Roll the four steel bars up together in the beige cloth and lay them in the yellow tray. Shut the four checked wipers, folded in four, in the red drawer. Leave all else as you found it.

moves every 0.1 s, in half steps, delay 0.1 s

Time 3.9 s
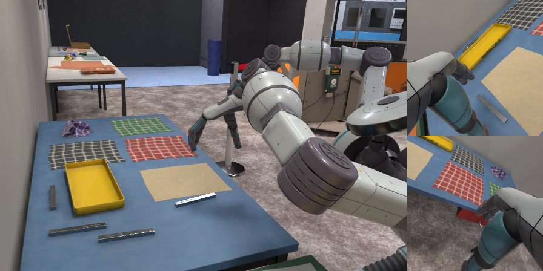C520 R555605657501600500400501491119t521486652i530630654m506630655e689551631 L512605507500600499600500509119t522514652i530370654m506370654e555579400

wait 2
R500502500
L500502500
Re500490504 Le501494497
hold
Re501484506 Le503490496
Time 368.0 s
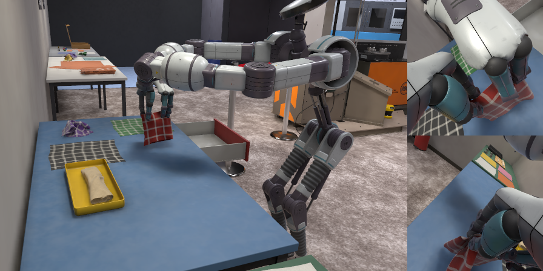C520 R462616629500599489536490407000t519546653i531563654m505563654e491556761 L442616619502599490536489407000t522457653i530437655m507439654e552562563

hold
hold
hold
R513500532 L512500530
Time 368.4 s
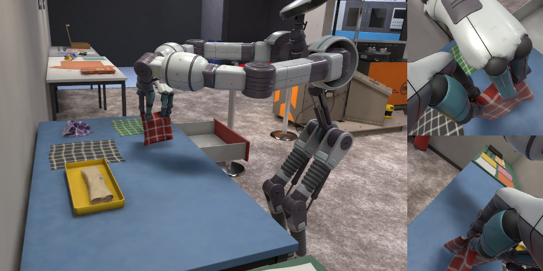C520 R462616629500599489536490407000t519546653i531563654m505563654e491556761 L442616619502599490536489407000t522457653i530437655m507439654e552562563

R525500561504500503500 L525500561504500503500
R532500578505500502500e523486571 L532498578505500502500e506504493
R534498577505500502500e524484568 L534496577505502502500e503500496
R532498576505500502500e527488567 L532498573505502502500
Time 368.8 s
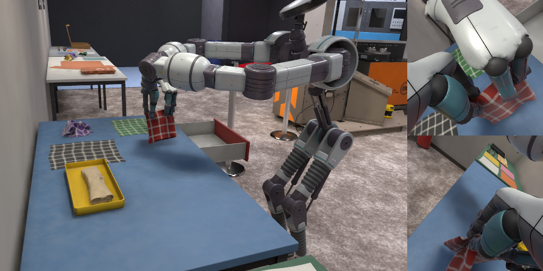C520 R468616644498600492536493407000t519546653i531563654m505563654e496554775 L448615634501600492536492407000t522457653i530437655m507439654e552562562

R531500574506500499500e529490566 L530500572505500502500
R530500572506500499500e530490563 L530500572507500501500
R531502574506500499500e532494562 L531502574507500501500
R532496576504500500500e534494563 L531498574505500502500
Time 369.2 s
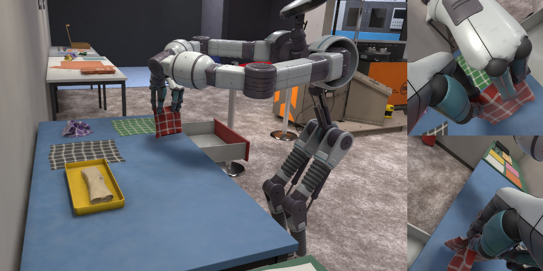C520 R474616660497600496536497407000t519546653i531563654m505563654e502552790 L454615649500600496537497407000t522457653i530437655m507439654e552563562

R532498576505500502500e539494563 L532498576505500502500
R532500576507500501500e540496561 L533500575505500502500
R530496572506500499500e541492558 L531494574505502502500
R533504575506500499500 L532504573507502501500
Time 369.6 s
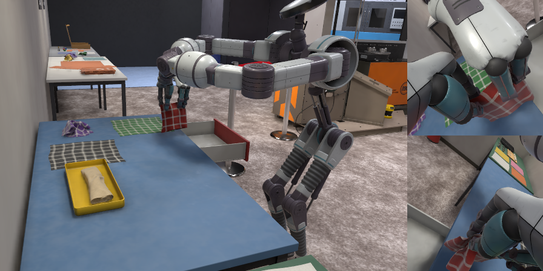C520 R480615674496600499536500407000t519546653i531563654m505563654e511551804 L460614664498600499537500407000t522457653i530437655m507439654e550563565

R531498574505500502500 L528498573
R534502572507500501500 L533502575505500502500
R536504571506500499500 L537504573505500502500
R538506571506500499500 L540506570507500501500e490502516
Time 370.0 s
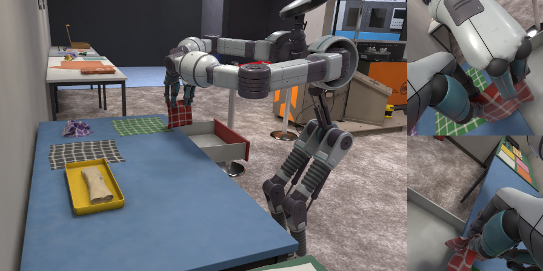C520 R487616690494600502536504407000t519546653i531563654m505563654e522551816 L466615680497600502536503407000t522457653i530437655m506439654e548564569

R540508570504500500500 L540506570507500501500
R540508570505500502500 L538506571505500502500
R538508571507500501500 L538508571505500502500
R538506571 L538506571505500502500
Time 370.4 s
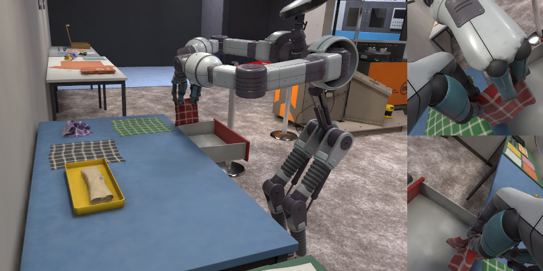C520 R495617706493600506536508407000t519546653i531563654m505563654e534552828 L474616696496600506536507407000t522457653i530437655m506439654e545565573

R538508571506500499500 L540508570505500502500e486504527
R540508570507500501500t506531487 L541506572505500502500e485502529
R541508572 L538506571506502504500e484504532
R539506572504500500500 L538508571505502502500
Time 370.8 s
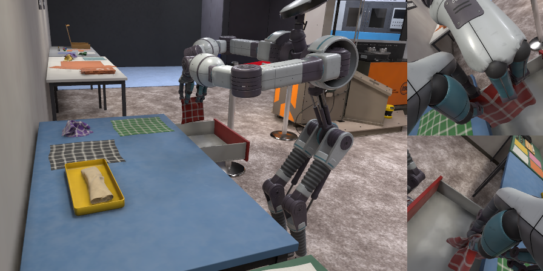C520 R503619721492599509536512407000t519546653i531563654m505563654e550553838 L483618711495599510536511408000t522457653i530437655m506439654e541565580

R538508571507500501500 L538508571505500502500
R536514562507500501500 L537512564505500502500
R535518554507500501500 L535518554508500503500
R531526543509500500500e548508517 L531528543508500503500e497530517
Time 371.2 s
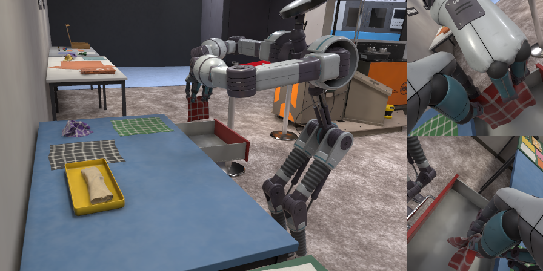C520 R511621736490599513536515408000t519546653i531563654m505563654e565553845 L490620726493599513536515408000t522457653i531437655m506439654e539569587

R529536533510500502500 L529536533508500503500e501536511
R526540527510500502500 L525538530511500504500e505544506
R527540529510502502500 L526540527511500504500
R527538529508502503500 L526540527509500505500
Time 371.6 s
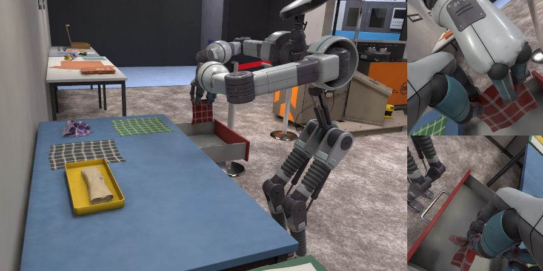C520 R517629745488597520535523409000t519546653i531563654m505563654e572555848 L497628734490597521535523409000t522457653i531437655m506439654e539578589

R529538528508500503500 L527540529508500503500
R526540527508500503500 L526538527508500503500
R522540523508500503500 L521540521508500503500
R512540512508500503500 L511542510508500503500
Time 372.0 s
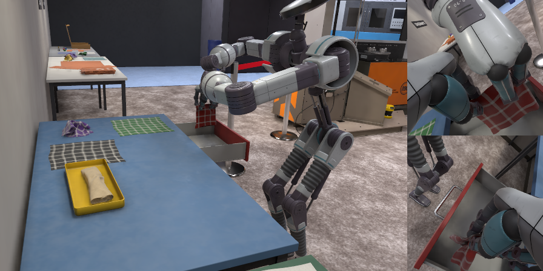C520 R523638751486596525534529411000t519546653i531563654m505563654e578554849 L503637740488596526535528411000t522457653i531437655m506439654e542590591

R504540503508500503500 L503540501508500503500
R499540498508500503500 L498542496508500503500
R499540498507500501500 L498542496508500503500e518534491
R499542498507500501500 L499542498508500503500
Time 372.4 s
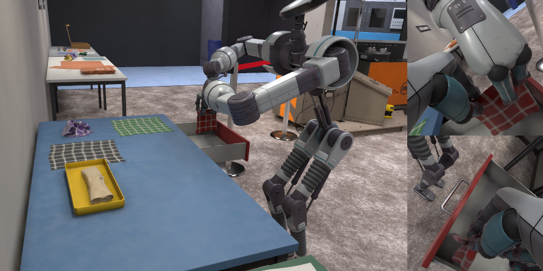C520 R523645751484594530534534412000t519547653i531563654m505563654e573554848 L503645741487594531534533412000t522457653i531437655m506439654e546599590

R499538498506500504500 L499538498506500504500
R500524500 L497524499
L499508498
R502500499
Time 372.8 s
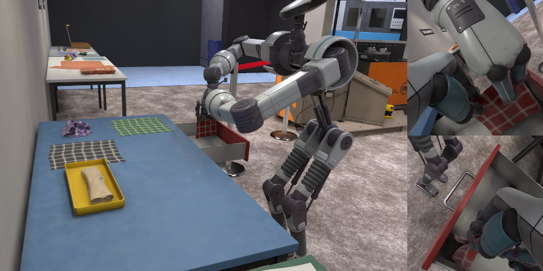C520 R523652751483593534534538414000t519547653i531563654m505563654e570554847 L503651741485593534534537413000t522457653i531437655m506439654e548603590

hold
hold
hold
hold
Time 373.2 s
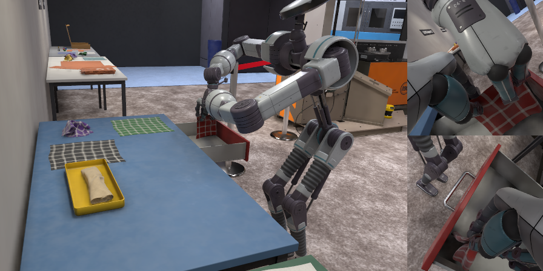C520 R523652751483593533534537414000t519547653i531563654m505563654e570554847 L503651741485593534534537413000t522457653i531437655m506439654e548603590

hold
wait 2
R499508498502500499500 L499508498502500499500
R500516496503500501500 L500516496504500500500
R502520495503502501500 L501520493
